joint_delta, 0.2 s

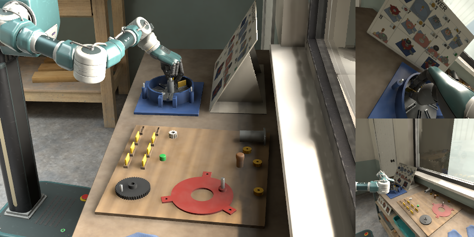R joints 79 17 -89 104 39 -84 83, 540 99 47, 5 1 -100, 99 10 5, 0, tips 16 39 125, 24 53 126, 6 54 125, -10 43 56, -22 41 51. Torso joints 603. Base. Camera 1097 -1705 906, -25 84 -47, 96 27 -3

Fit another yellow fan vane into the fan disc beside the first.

R500500499500499500500500t502509497i498495498m500497499r500500500l501499501
